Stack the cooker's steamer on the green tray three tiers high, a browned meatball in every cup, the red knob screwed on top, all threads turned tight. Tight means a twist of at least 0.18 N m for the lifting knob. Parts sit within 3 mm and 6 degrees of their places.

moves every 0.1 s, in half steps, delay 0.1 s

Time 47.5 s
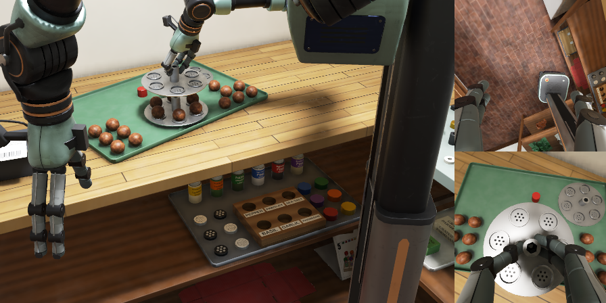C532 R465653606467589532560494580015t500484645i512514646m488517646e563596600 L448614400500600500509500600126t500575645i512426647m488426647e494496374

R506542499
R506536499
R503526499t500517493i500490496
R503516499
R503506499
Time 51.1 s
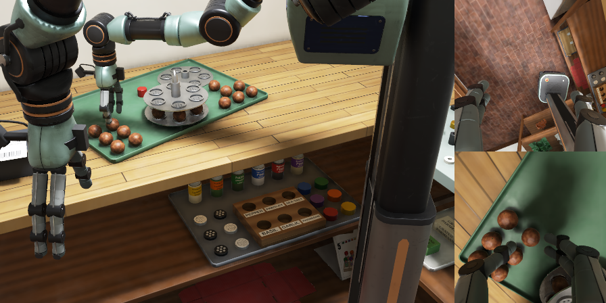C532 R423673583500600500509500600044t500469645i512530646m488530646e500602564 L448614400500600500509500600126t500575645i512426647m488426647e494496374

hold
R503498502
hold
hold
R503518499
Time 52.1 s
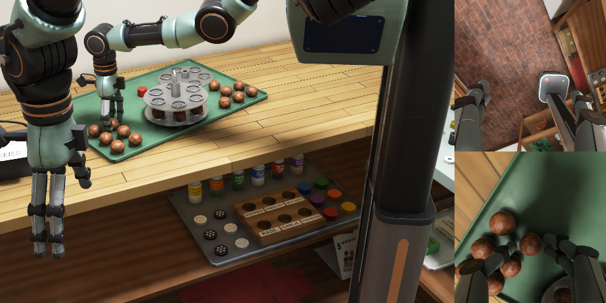C532 R423681584500600500509500600040t500471645i512528646m488528646e497600563 L448614400500600500509500600126t500575645i512426647m488426647e494496374

R503498499t500511500i500489500m500488500
Rt500499500i500500499m500500499
Rt500503498i500498498m500498498
R503496499t500507497i500496498m500496498
R503476502t500509497
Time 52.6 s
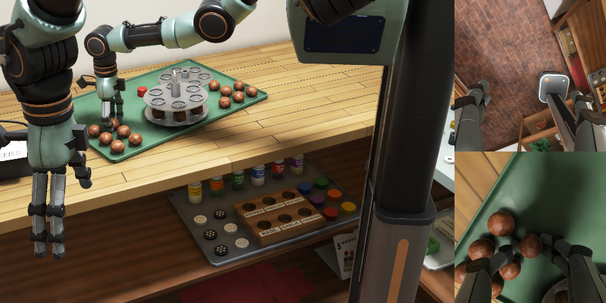C532 R423681584500600500509500600030t500476645i512523646m488523646e497600563 L448614400500600500509500600126t500575645i512426647m488426647e494496374

R507454504i500494499m500494499
R527434510
R548428517m500493498
R575438527
R595450538
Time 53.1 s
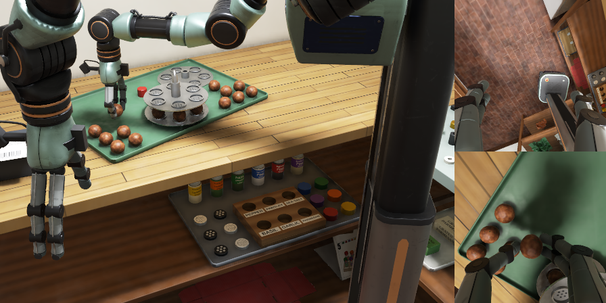C532 R428669585500600501509499600028t500477645i512523646m488523646e506605567 L447615400500600500509500600126t500575645i512426647m488426647e494496374

R603466540
R596478539
R576494530
R547508519
R522510507
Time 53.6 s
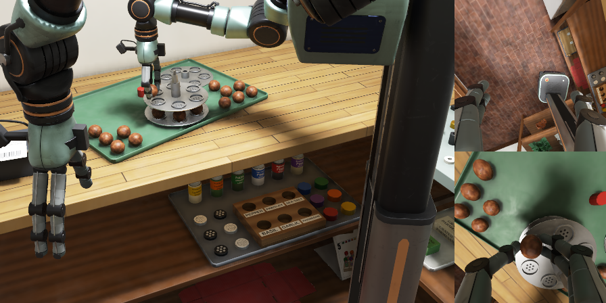C532 R452662595500600500509500600028t500477645i512522646m488522646e532609583 L448614400500600500509500600126t500575645i512426647m488426647e494496374

hold
R503498499
hold
hold
hold
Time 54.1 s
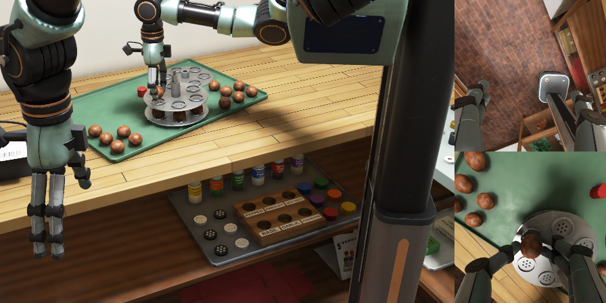C532 R454663596500600500509500600028t500477645i512522646m488522646e532609583 L448614400500600500509500600126t500575645i512426647m488426647e494496374

hold
hold
R503498499
hold
hold
R502508501
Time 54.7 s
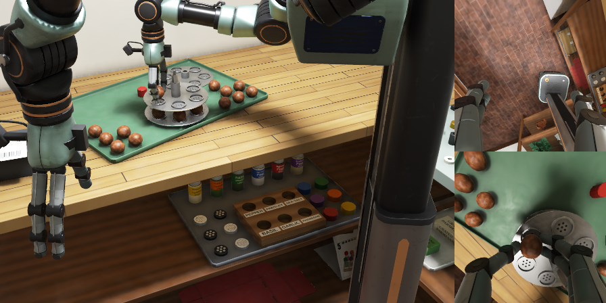C532 R454663596500600500509500600028t500477645i512522646m488522646e533609583 L448614400500600500509500600126t500575645i512426647m488426647e494496374

R502520501t500506499i500495499m500495499
R503518499t500502500i500498500m500498500
R503508499t500499500i500501500m500501500
R503502499t500498500i500502500m500502500
Rt500497500i500503500m500503500
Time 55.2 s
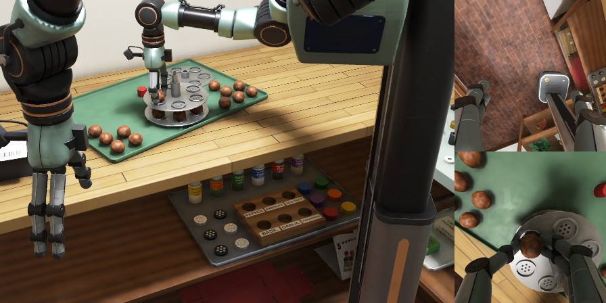C532 R454666596500600500509500600031t500475645i512523647m488523647e533610582 L448614400500600500509500600126t500575645i512426647m488426647e494496374

hold
R500494500t500497500i500503500m500503500
R497478501t500496500i500504500m500504500
R488462500i500504500m500504500
R463466495
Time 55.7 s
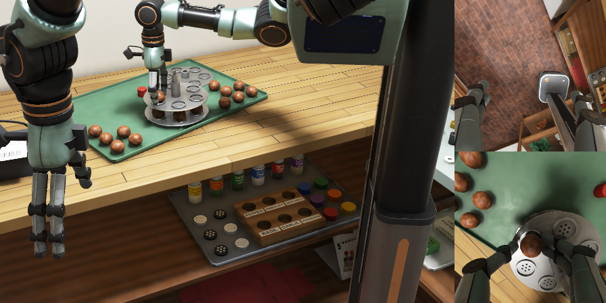C532 R454664596500600500509500600038t500472645i512527647m488527647e532609582 L448614400500600500509500600126t500575645i512426647m488426647e494496374

R439480484
R422506462t500499500
R422528440
R440540420
R464544415
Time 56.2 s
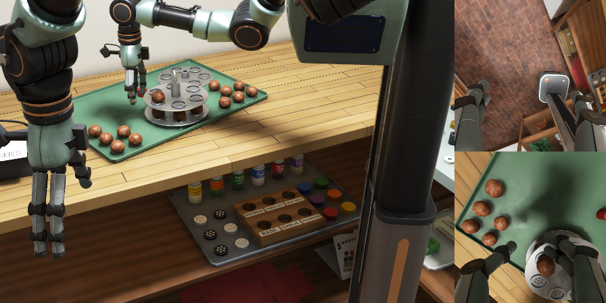C532 R436664586501600500509500600043t500469645i512530647m488530647e513609568 L447614400500600500509500600126t500575645i512426647m488426647e494496374

R487542432
R499532457
R506520480
hold
hold
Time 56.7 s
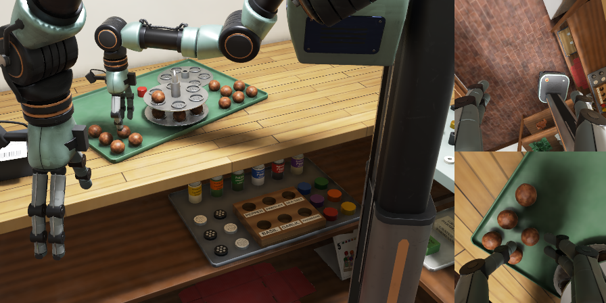C532 R433673573500600500509500600043t500469645i512530647m488530647e511611559 L448614400500600500509500600126t500575645i512426647m488426647e494496374

hold
R502518501
R502536501t500501500i500499500m500499500
R502538501t500504499i500497499m500497499
R500526500t500501500i500499500m500499500
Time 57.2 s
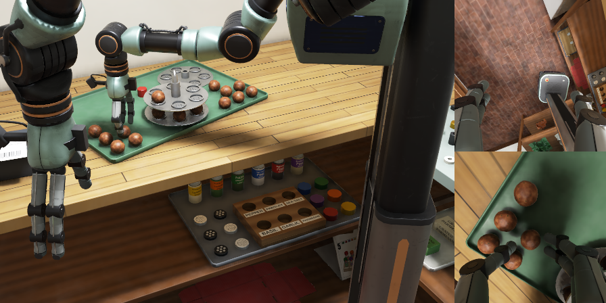C532 R433677573500600500509500600043t500469645i512530647m488530647e511611559 L448614400500600500509500600126t500575645i512426647m488426647e494496374

R502512501t500503499i500497499m500497499
Rt500499500i500500501m500500501
hold
R503498499t500503501i500497501m500497501
Rt500511501i500488500m500488500
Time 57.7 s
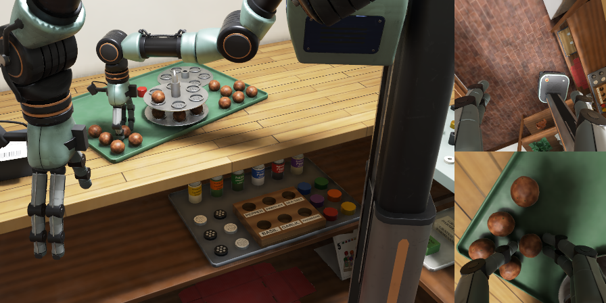C532 R433681573500600500509500600040t500471645i512528647m488528647e510610559 L448614400500600500509500600126t500575645i512426647m488426647e494496374

R502500501i500487499m500487499
R502500501t500506500i500495500m500495500
Rt500503498i500498499m500499499
Rt500507497i500496498m500497498
Rt500508496i500494497m500495497
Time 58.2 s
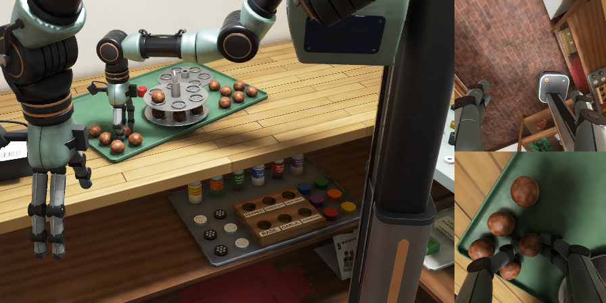C532 R433681573500600500509500600029t500476646i512523648m488522647e510610559 L448614400500600500509500600126t500575645i512426647m488426647e494496374

Rm500494498
Rt500510497i500491498m500492498
hold
R502494501t500509498
R500478512500502500500
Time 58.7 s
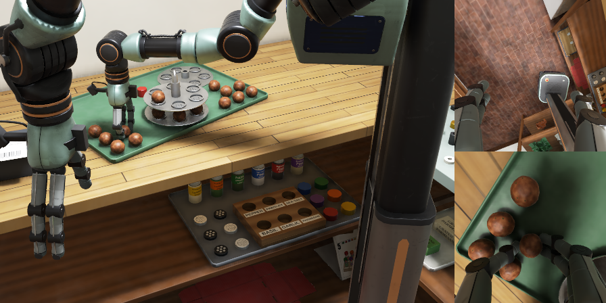C532 R433681573500600500509500600027t500477645i512522647m488522646e510610559 L448614400500600500509500600126t500575645i512426647m488426647e494496374

R498460525
R499444554499506502500
R504440579499508502500
R516442594500510500500
R530446598500512500500
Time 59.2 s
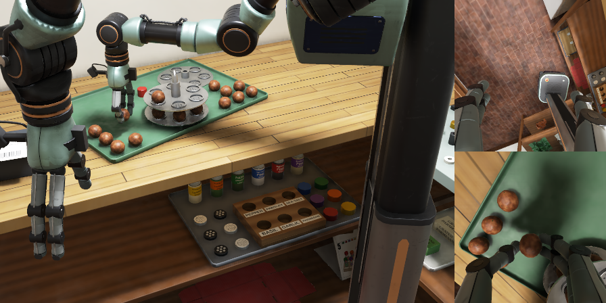C532 R432669586499600500514500599027t500477645i512522647m488521646e511607570 L448614400500600500509500600126t500575645i512426647m488426647e494496374

R547452593500512500500
R562460585498512499500
R570474572498512499500
R566490552500510500500
R549508532
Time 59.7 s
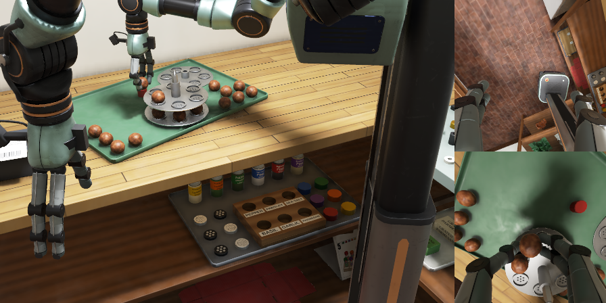C532 R444660607500600500524500597027t500477645i512522647m488521646e521604585 L448614400500600500509500600126t500575645i512426647m488426647e494496374

R526518515500502500500
R511516502
hold
hold
hold
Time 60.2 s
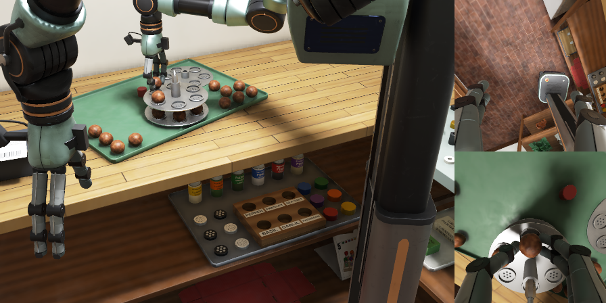C532 R451663611500600500526500596027t500477645i512522647m488521646e528603589 L447614400500600500509500600126t500575645i512426647m488426647e494496374

hold
hold
R503508499
R501518498t500507498i500494498m500495499
R501518498t500502500i500498500m500498500
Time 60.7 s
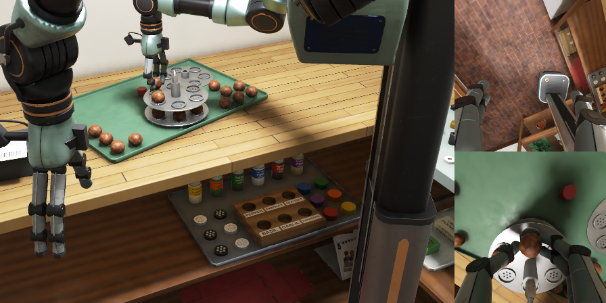C532 R451664611500600500526500596027t500477645i512522647m488521646e528604588 L448614400500600500509500600126t500575645i512426647m488426647e494496374

R501508498t500499500i500501500m500501500
R503502499t500498500i500502500m500502500
Rt500497500i500503500m500503500
Rt500496500i500504500m500504500
R502492501
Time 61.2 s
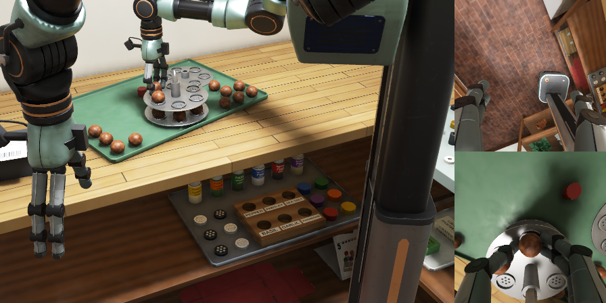C532 R451666611500600500526500596033t500474646i512524647m488524647e527604588 L448614400500600500509500600126t500575645i512426647m488426647e494496374

R499470497t500496500i500506500m500505500
R492450490m500504500
R476448468501500503500i500503499
R460460441502500504500
R452486409501500506500
